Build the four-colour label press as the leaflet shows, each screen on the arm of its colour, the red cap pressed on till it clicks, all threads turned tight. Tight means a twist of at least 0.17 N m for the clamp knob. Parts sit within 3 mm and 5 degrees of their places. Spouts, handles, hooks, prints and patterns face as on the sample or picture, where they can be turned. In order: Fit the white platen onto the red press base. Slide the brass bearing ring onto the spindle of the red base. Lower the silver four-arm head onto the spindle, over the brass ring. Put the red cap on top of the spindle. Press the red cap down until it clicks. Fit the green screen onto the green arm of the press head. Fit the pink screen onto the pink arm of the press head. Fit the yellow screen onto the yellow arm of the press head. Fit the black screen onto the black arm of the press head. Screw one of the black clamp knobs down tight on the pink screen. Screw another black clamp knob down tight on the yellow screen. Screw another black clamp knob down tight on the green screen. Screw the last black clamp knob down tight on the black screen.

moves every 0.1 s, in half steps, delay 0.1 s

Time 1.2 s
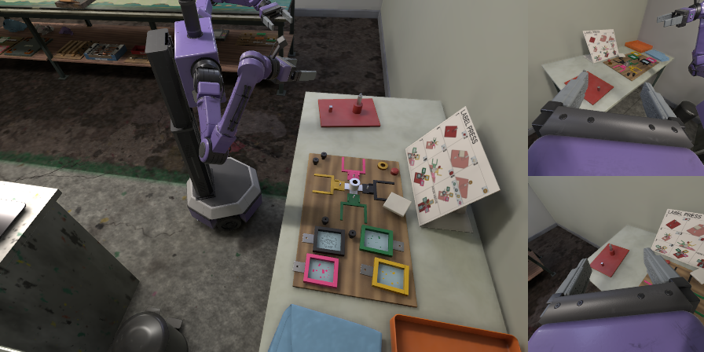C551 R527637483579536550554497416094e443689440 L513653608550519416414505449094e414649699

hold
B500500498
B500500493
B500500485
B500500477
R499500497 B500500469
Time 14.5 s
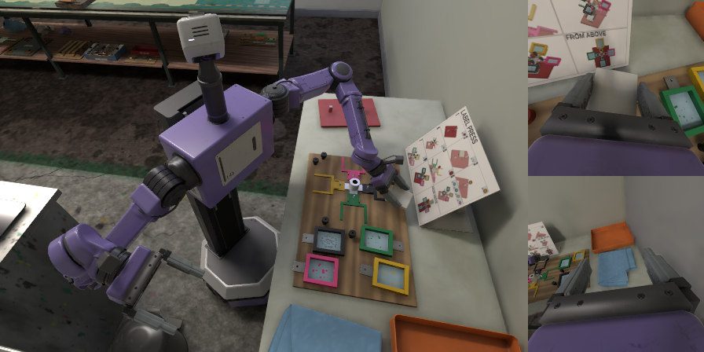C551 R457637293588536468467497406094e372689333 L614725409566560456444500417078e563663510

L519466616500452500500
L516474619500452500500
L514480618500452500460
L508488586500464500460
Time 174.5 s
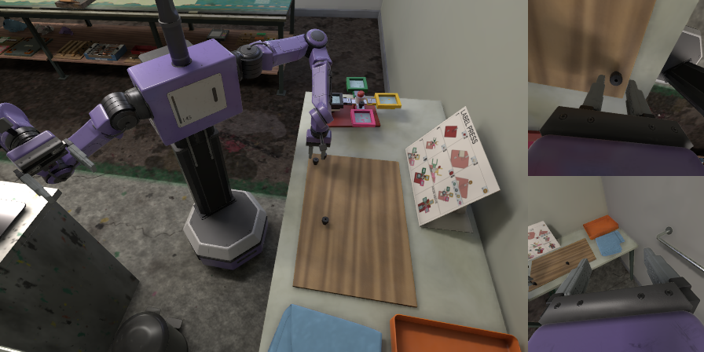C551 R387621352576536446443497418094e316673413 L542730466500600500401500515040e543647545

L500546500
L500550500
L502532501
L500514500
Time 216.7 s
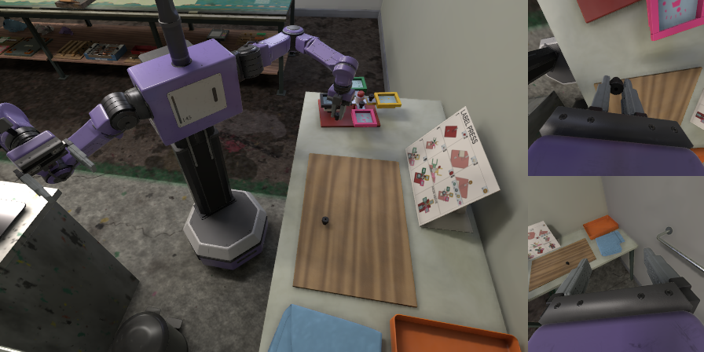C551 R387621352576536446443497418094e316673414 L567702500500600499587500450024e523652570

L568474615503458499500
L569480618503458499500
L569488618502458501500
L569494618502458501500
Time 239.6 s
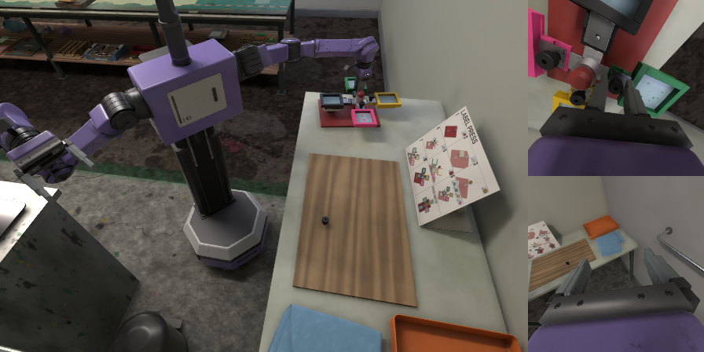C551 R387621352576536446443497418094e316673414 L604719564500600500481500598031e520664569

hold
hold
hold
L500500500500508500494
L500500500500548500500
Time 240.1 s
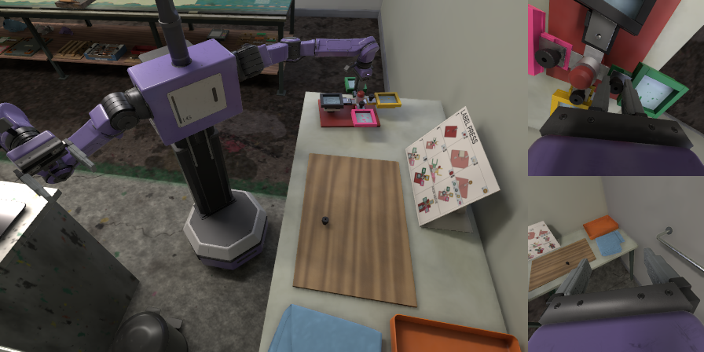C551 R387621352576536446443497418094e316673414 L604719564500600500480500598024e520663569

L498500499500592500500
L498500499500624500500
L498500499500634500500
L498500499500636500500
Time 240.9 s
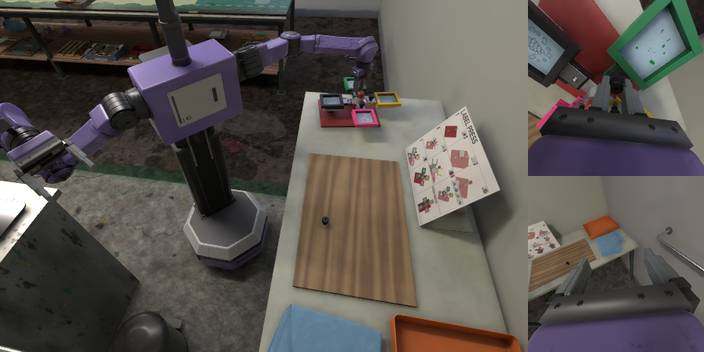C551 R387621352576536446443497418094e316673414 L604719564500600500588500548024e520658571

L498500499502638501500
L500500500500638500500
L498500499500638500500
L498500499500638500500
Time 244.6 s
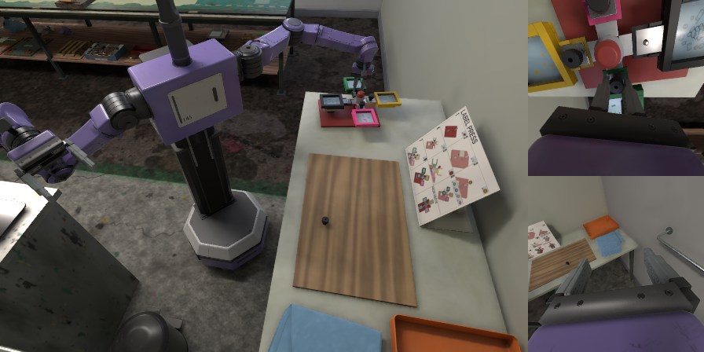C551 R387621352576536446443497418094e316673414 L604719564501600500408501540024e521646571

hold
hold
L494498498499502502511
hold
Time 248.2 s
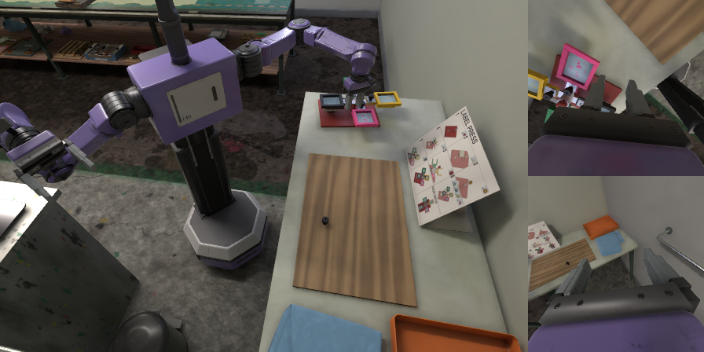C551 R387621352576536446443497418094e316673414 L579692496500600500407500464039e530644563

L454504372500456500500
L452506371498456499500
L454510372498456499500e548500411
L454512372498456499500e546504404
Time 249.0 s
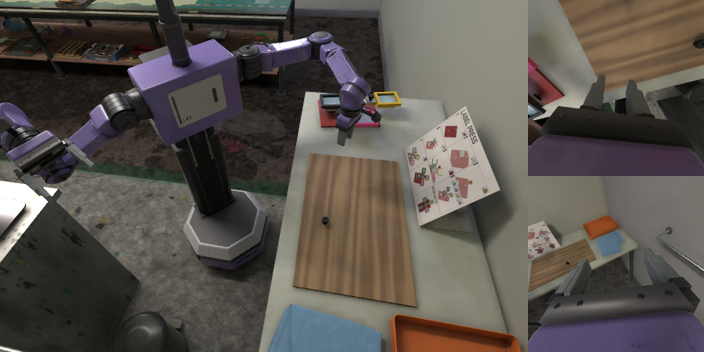C551 R387620352576536446443497418094e316673413 L563695450500600501438501422039e548644532

L455528374500456500500
L457534375500458500500
L457540375498458499500
L457546380498458499500e483532385
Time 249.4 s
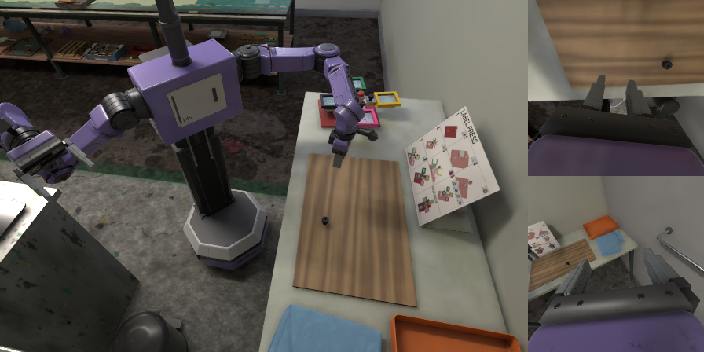C551 R387621352576536445443497418094e316673413 L555700428500600501461501408039e550646511

L458554384498460499500e473540388
L462562390498462499500
L467570400498466499500
L472576415498470499500
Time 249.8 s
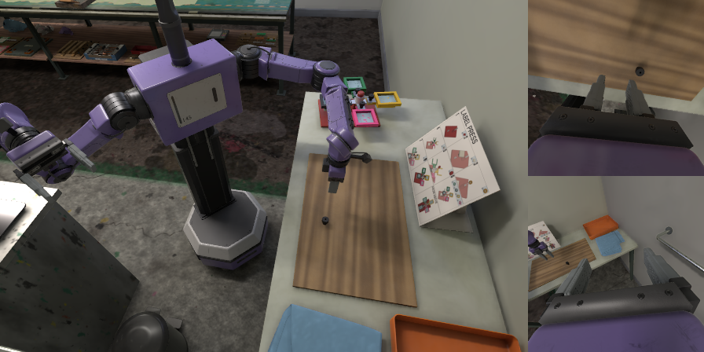C551 R387621352576536446443497418094e316673413 L547709407499600501484501401039e546652491

L479576435498476499500
L487576455498484499500
L495568475498490499500
L499558487
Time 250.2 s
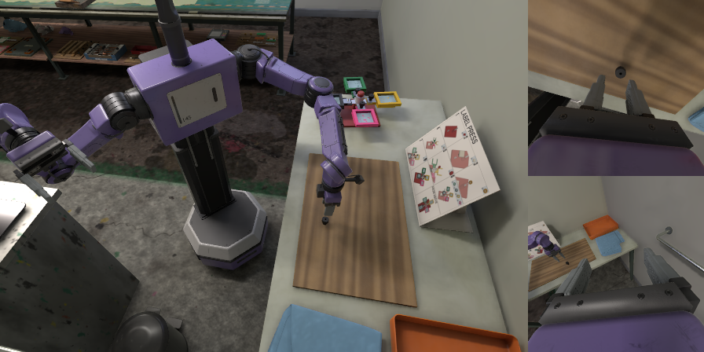C551 R387621352576536446443497418094e316673414 L543722394499600501500501400039e539659477

L500536496
hold
hold
L502500501
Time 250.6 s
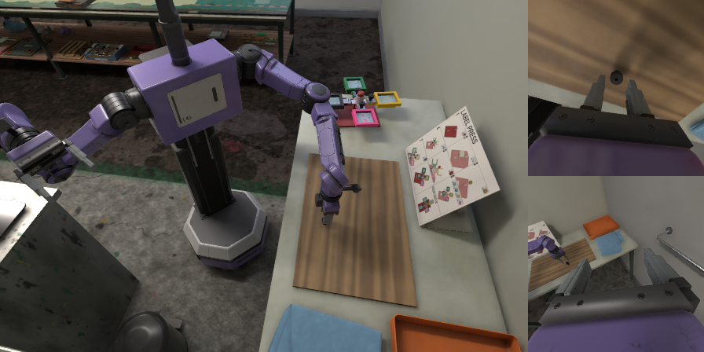C551 R387621352576536446443497418094e316673413 L542730392499600500502500400039e537662475

hold
L502504501
L500524500
L501546498
L500548500
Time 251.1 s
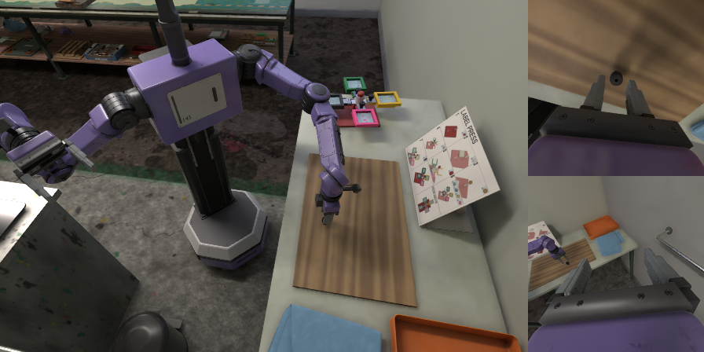C551 R387621352576536446443497418094e316673414 L543731392500600500502500400039e537663475

L500534500
hold
L500504500
hold
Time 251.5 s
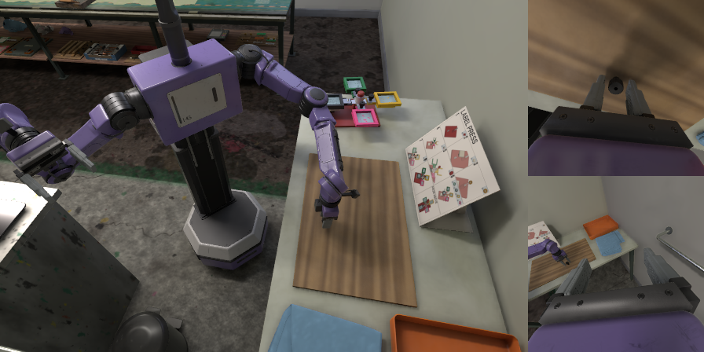C551 R387621352576536446443497418094e316673414 L543737392499600500502500400039e535666474

L500500500501500498461
hold
hold
hold
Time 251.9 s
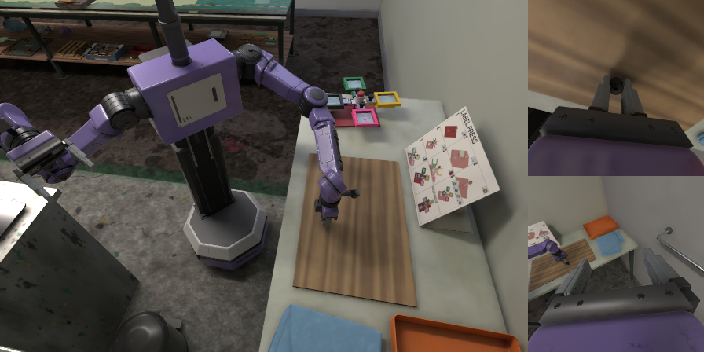C551 R387621352576536446443497418094e316673414 L543737392500600500502500400024e535666474

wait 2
L503476510500496500500
L508452524500492500500
L518436554500482500500
L526438584499474502500
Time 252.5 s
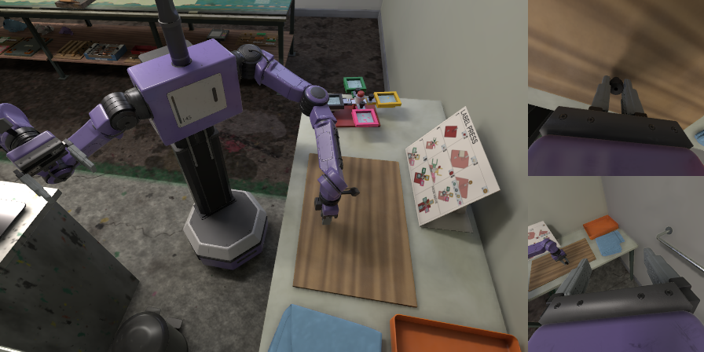C551 R387621352576536446443497418094e316673414 L543734393501600500504500400024e537664476

L534448611499466502500
L538456623499462502500
L539464630502460501500
L539468632502460501500e524486624
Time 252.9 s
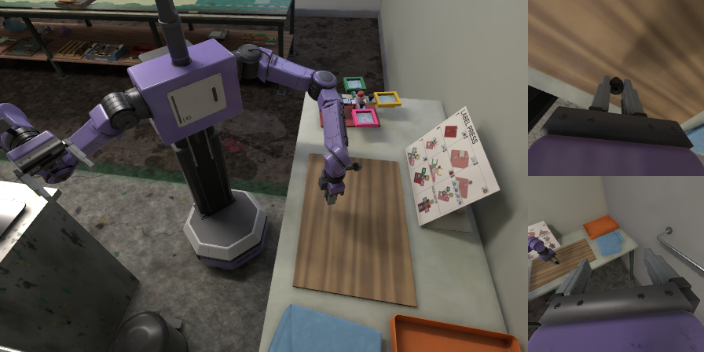C551 R387621352576536446443497418094e316673414 L548724410501600499522499402024e546660494

L539472632502460501500
L539474632502460501500
L540478632502460501500
L540480632501460503500
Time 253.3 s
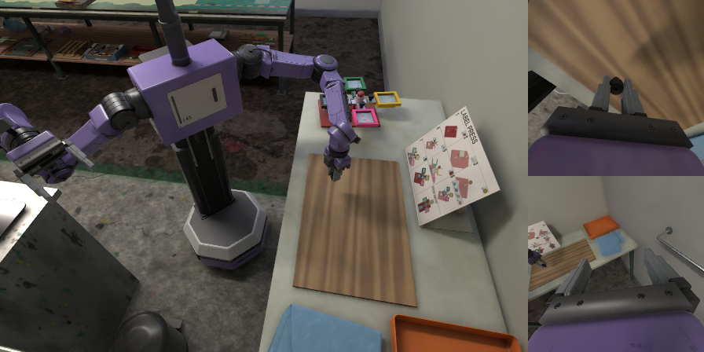C551 R387621352576536446443497418094e316673413 L555719433501600499544499410024e549657517

L540482632501458503500
L540482632502458501500
L540484632502458501500
L540484632500460500500
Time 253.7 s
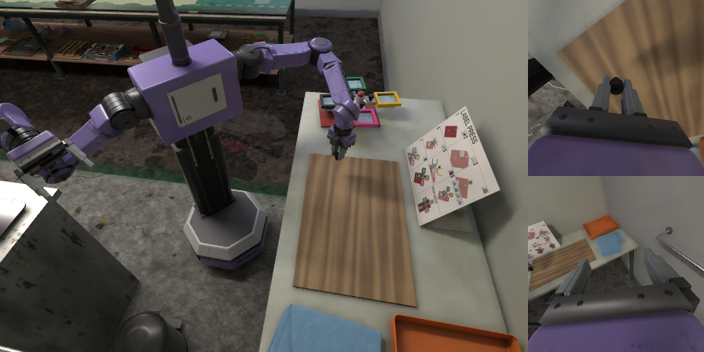C551 R387621352576536446443497418094e316673413 L562716456500600499565499424024e546650538

L540486632500460500500
L540488632500460500500
L540490632502458501500e439452578
L540490632502458501500
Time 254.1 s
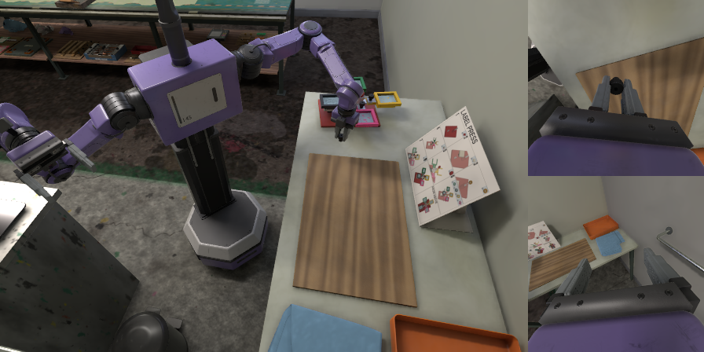C551 R387621352576536446443497418094e316673413 L569713479500600499582499442024e537641555

L540492632502458501500
L541492630500460500500
L539494630500460500500
L539496632500460500500
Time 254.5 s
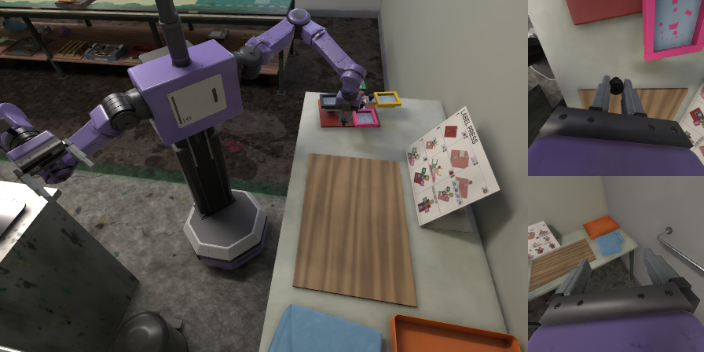C551 R387621352576536446443497418094e316673413 L576712502500600499594500465024e526634566

L540496632500460500500
L539500630500460500500e461486526
L538502623500462500500e470488519
L534504615503464499500
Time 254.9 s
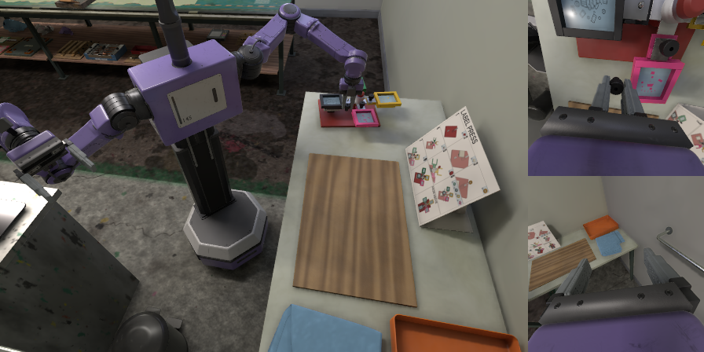C551 R387621352576536446443497418094e316673413 L583711525500600499599500489024e517632573

L531508601503468499500
L526510586502474501500
L520516567500480500500
L516518549500484500500
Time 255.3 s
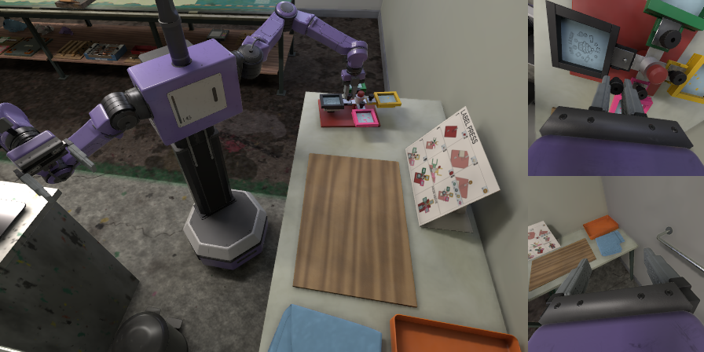C551 R387621352576536446443497418094e316673413 L588712544500600499600500509024e514631575

L509514529
hold
hold
L500500500
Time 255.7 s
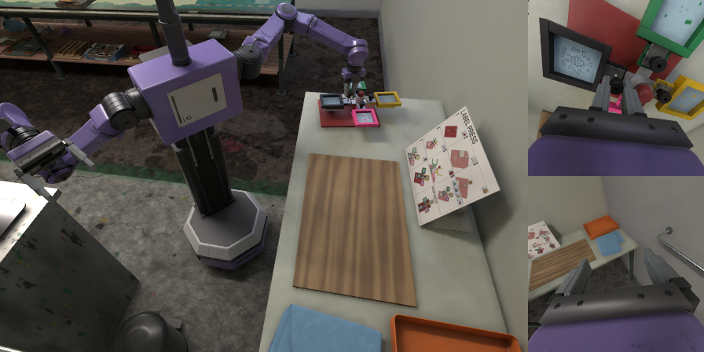C551 R387621352576536446443497418094e316673413 L590715551500600499599500516024e514633575

hold
hold
L500504500
L500508500
L498512499
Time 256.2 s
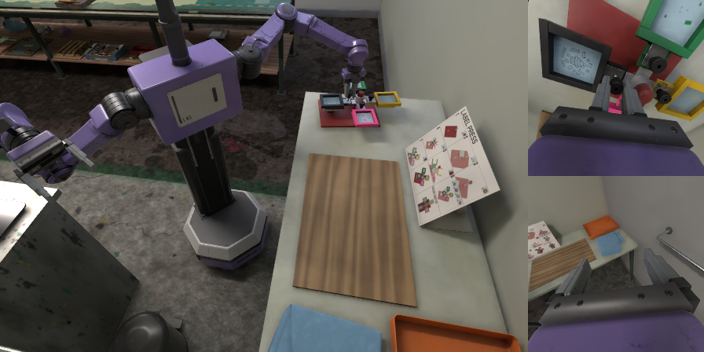C551 R387621352576536446443497418094e316673413 L590715551500600500599500516024e514633575

L500512500
L500512500
L500510500
L500510500
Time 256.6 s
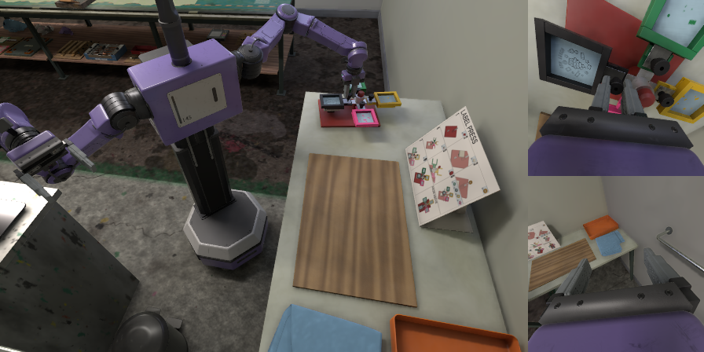C551 R387621352576536446443497418094e316673413 L590717551500600499599500516024e515634575

L500510500
hold
hold
hold
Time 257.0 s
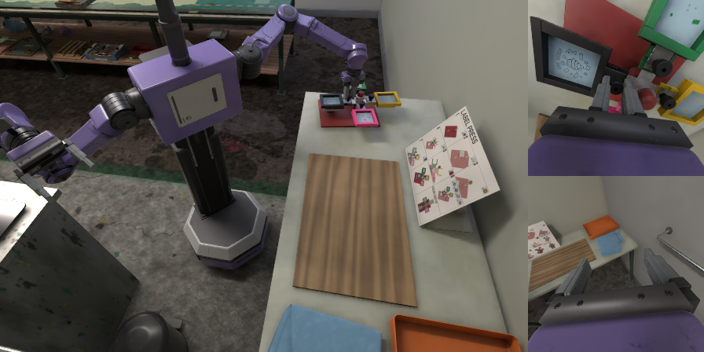C551 R387621352576536446443497418094e316673413 L590719551500600500599500516024e515634575

hold
L500502500498546499500
L500502500498592499500e503492497
L500502500500626500500
L500500500500634500500
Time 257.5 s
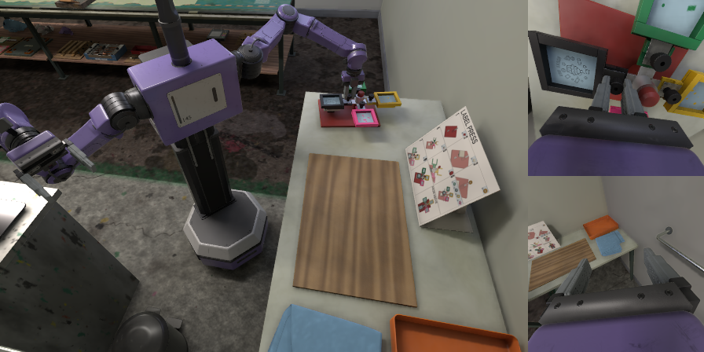C551 R387621352576536446443497418094e316673413 L590719551500600499600499493024e515634575

L500500500500636500500
L500500500500636500500e504490495
L500500500500636500500
L500500500500636500500
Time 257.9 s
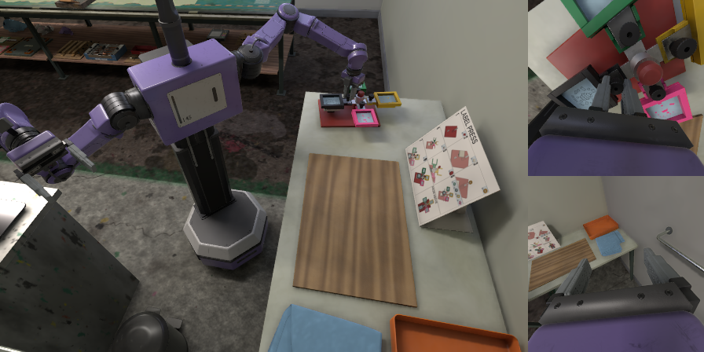C551 R387621352576536446443497418094e316673413 L590719551500600499563500422024e516633574

L501500498500636500500
L501500498500636500500e506496496
L501500498500636500500
L500500500500636500500
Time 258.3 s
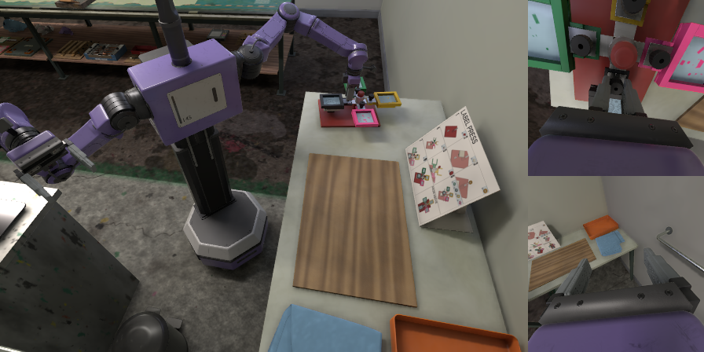C551 R387621352576536446443497418094e316673413 L590719551499600500486500401024e516632573

L500500500500636500500e503494497
L500500500500636500500
L500500500500636500500
L500500500500636500500e501490496
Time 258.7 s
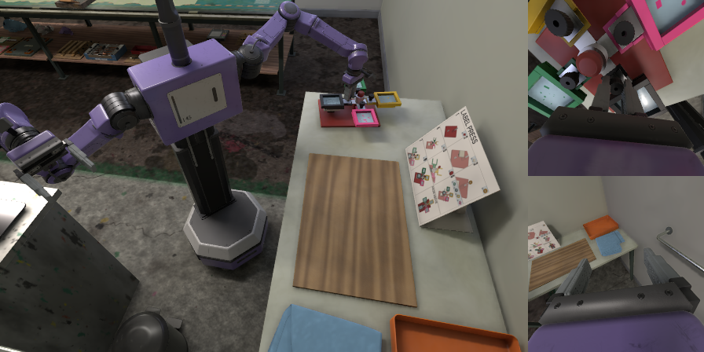C551 R387621352576536446443497418094e316673413 L590719550499600500418500443024e517631573

L500500500500636500500
L500500500500636500500
L500500500500636500500
L500500500500636500500e501494498
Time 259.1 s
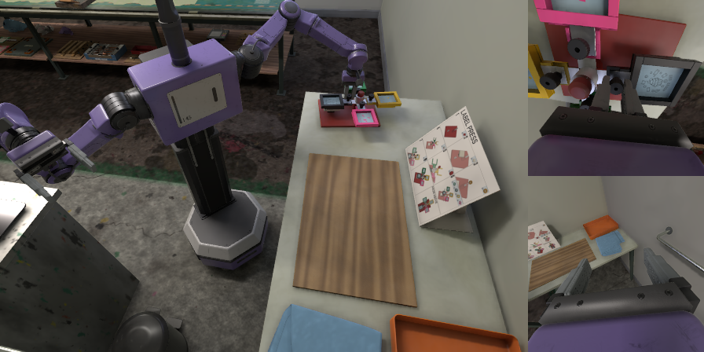C551 R387621352576536446443497418094e316673413 L590719550500600501403500522024e517629572

L500500500500636500500
L500500500500628500500
L498500499500590500500
L498500499500546500500
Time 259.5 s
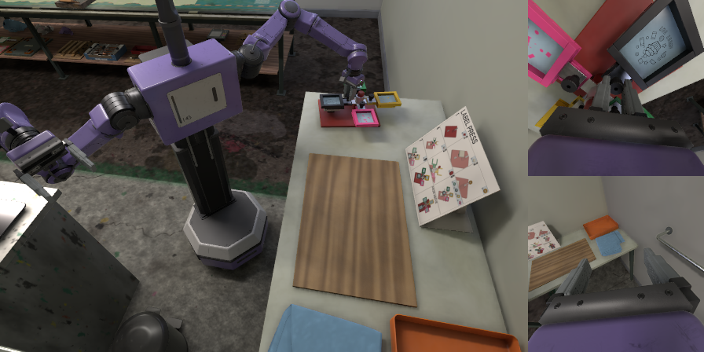C551 R387621352576536446443497418094e316673414 L590719550500600501450500586024e517629572

hold
hold
hold
L500500500500500500510
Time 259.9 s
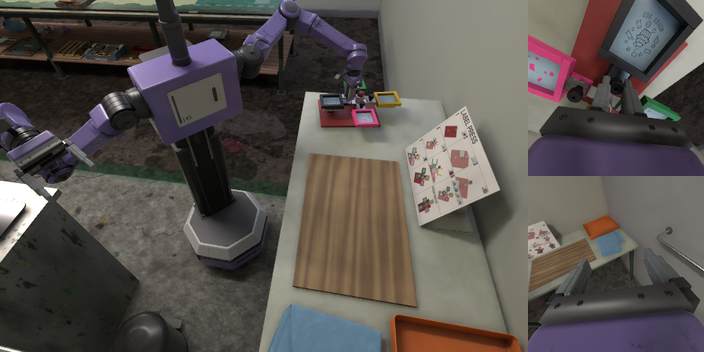C551 R387621352576536446443497418094e316673414 L590719550500600501468499595024e517629573

L500500500500500500507
hold
hold
L500500500500492500500
L500500500500456500500
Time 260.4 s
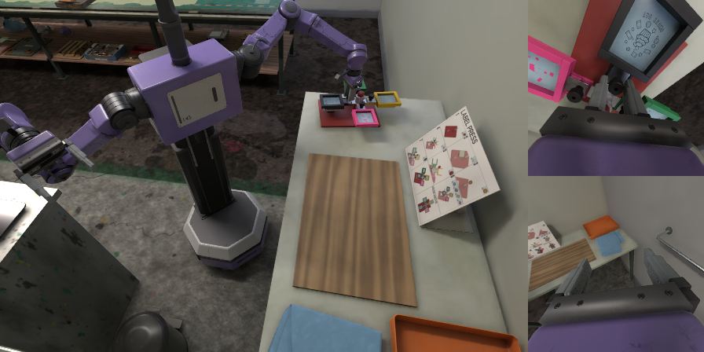C551 R387621352576536446443497418094e316673414 L590719550500600501468499595031e517629572

L500500500500414500500e501498498
L500498500500382500500
L500498500500372500500
L501498498500368500500e500502500
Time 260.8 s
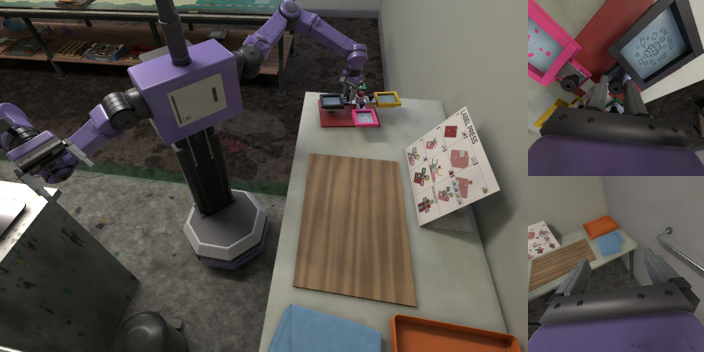C551 R387621352576536446443497418094e316673413 L590719551500600501433499574031e517629572

L500500500500368500500
L500500500500368500500
L502500501500368500500e499504502
L502500501500368500500
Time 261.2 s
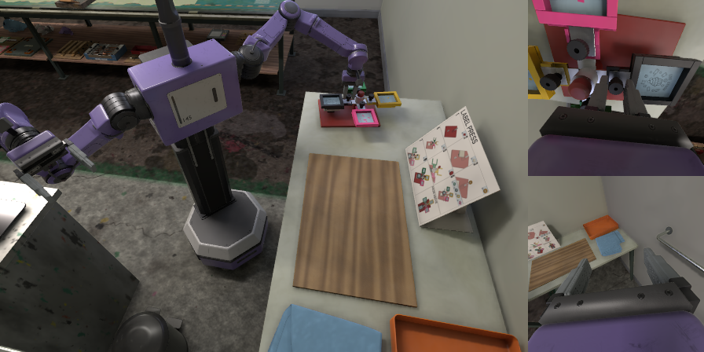C551 R387621352576536446443497418094e316673413 L590719550499600501400499503031e517630573

L500500500500368500500
L500500500500370500500e497500501
L500500500500370500500
L500498500500368500500
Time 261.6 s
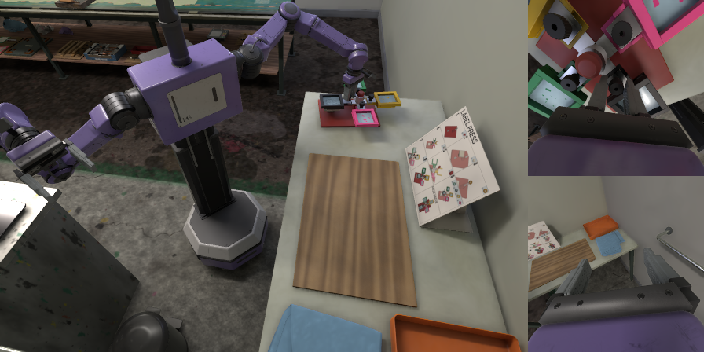C551 R387621352576536446443497418094e316673413 L590719550499600500428499431031e517631573

L499498502500368500500
L499500502500368500500e497504503
L499500502500370500500
L500500500502368501500
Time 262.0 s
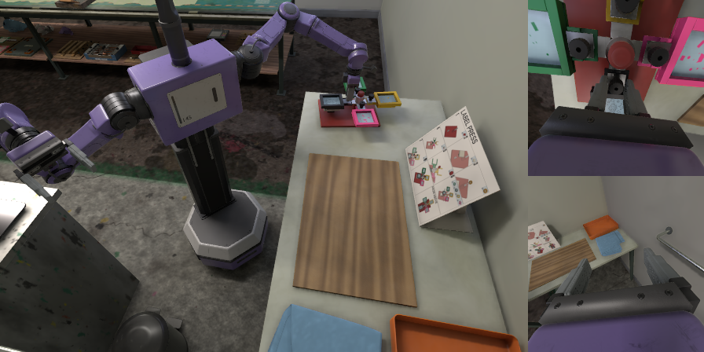C551 R387621352576536446443497418094e316673413 L590719551499600499500499400031e516632573

L500500500502368501500
L500500500500368500500e497504503
L498500499500368500500
L498498499500368500500
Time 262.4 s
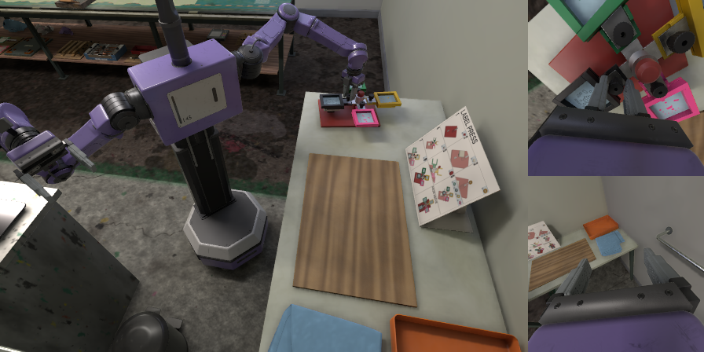C551 R387621352576536446443497418094e316673413 L590719551500600499571500430031e516633574

L498500499500368500500e497504503
L500500500500370500500
L500500500500370500500
L500500500500368500500
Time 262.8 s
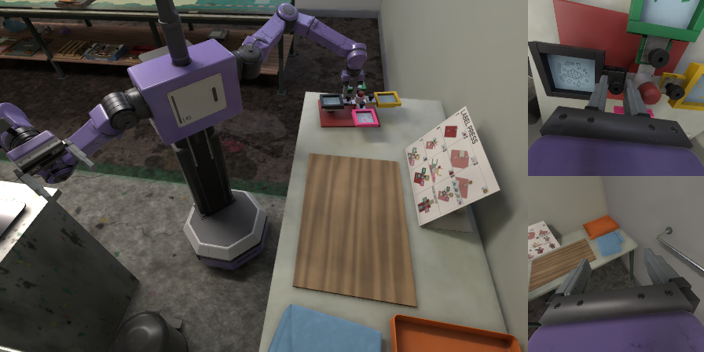C551 R387621352576536446443497418094e316673413 L590719551501600499600499502031e515633575

L500500500500368500500e499508502
L498500499500368500500
L498498499500376500500
L500498500500412500500
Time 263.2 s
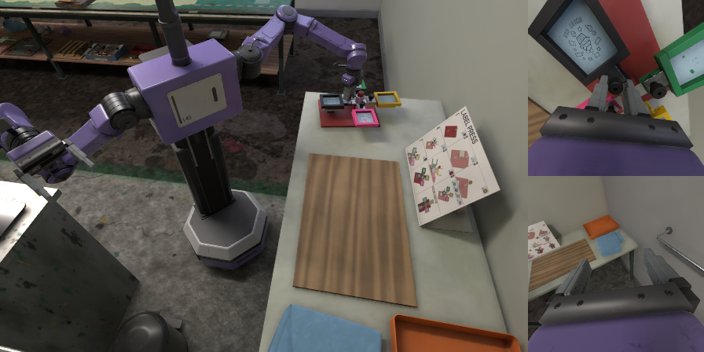C551 R387621352576536446443497418094e316673413 L590719551501600500568499573031e515635575

L500500500
Le503494497
L500500500500498500490
hold
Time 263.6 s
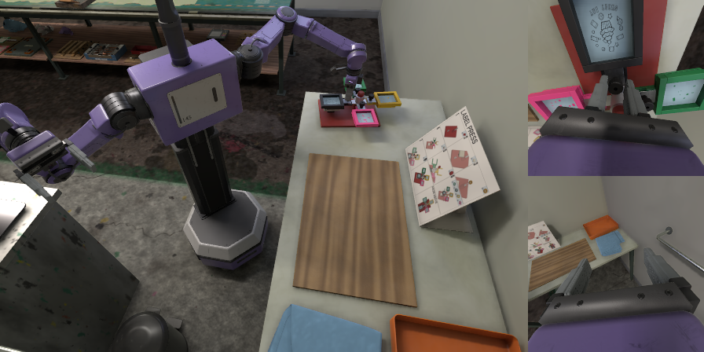C551 R387621352576536446443497418094e316673413 L590719551501600500535499594031e514636575

hold
L500500500500500500494
L500500500500508500500
L500500500500546500500
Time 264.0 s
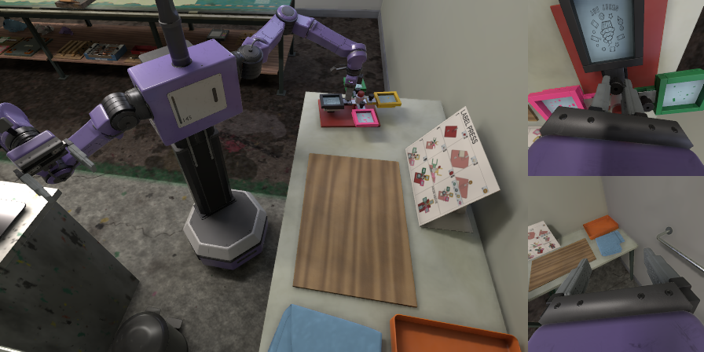C551 R387621352576536446443497418094e316673413 L590719551501600501535499594024e514635575

L500500500500588500500
L500500500500618500500
L500498500500628500500e503490497
L500498500500630500500
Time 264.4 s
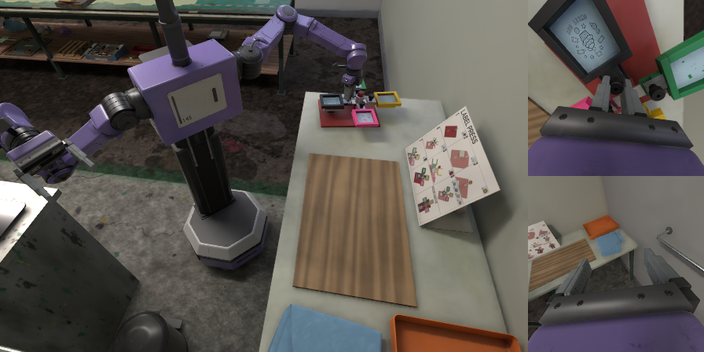C551 R387621352576536446443497418094e316673413 L590719551501600500577499564024e514635575

L500498500500632500500
L500498500500632500500
L500498500500632500500e507488494
L500498500500632500500
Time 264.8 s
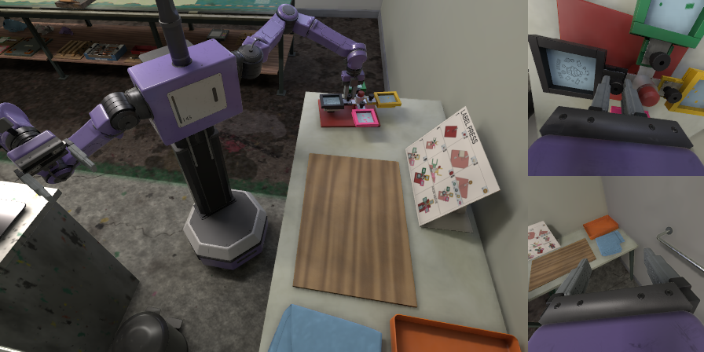C551 R387621352576536446443497418094e316673413 L590719551501600499599499490024e515634575

L500498500500632500500
L500498500500632500500
L500498500500632500500
L500498500500632500500e504490495
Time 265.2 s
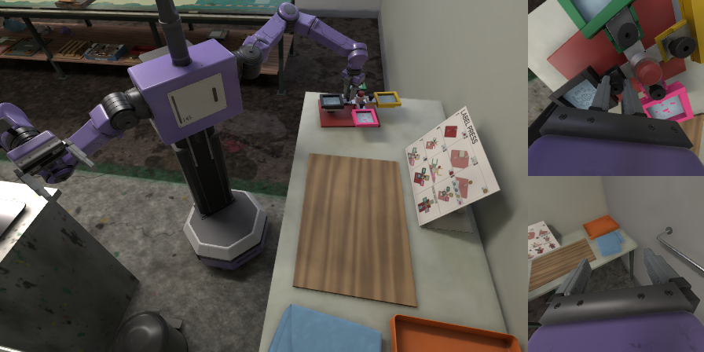C551 R387621352576536446443497418094e316673413 L590719551500600499562499421024e516632574

L498498499501632498500
L498498499501630498500
L498498499500630500500
L498498499500632500500e506496496
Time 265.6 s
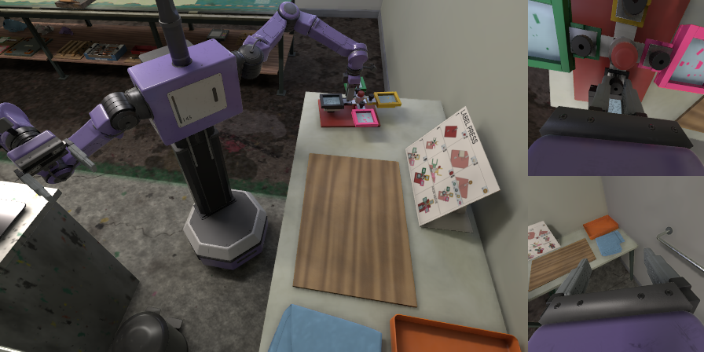C551 R387621352576536446443497418094e316673413 L590719551500600500487499401024e516631573

L498498499500632500500
L498498499500632500500
L498498499500632500500e503494497
L498498499500632500500
